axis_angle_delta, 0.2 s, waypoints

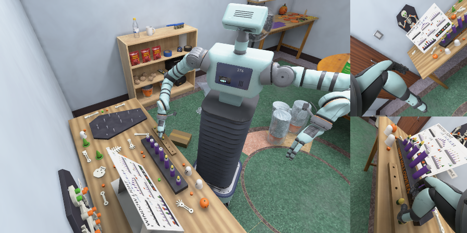R 332 -319 46, 0 0 -100, 97 25 0, 20, tips 14 17 91, 14 62 92, 5 36 62. L 419 350 372, 0 0 -100, -91 42 0, 81, tips 13 10 103, 18 -89 104, 3 -90 105. Base. Camera 1057 179 957, -67 -37 -65, -47 88 -2

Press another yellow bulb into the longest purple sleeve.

right position: 0.1 0.0 -1.1; gripper: 1.3; thumb: 0.0 0.5 0.0; index: 0.0 -0.5 0.0; middle: 0.0 0.0 0.0
left rotation: -0.93 0.36 0.04 0.1
base: 0.0 0.0 0.0
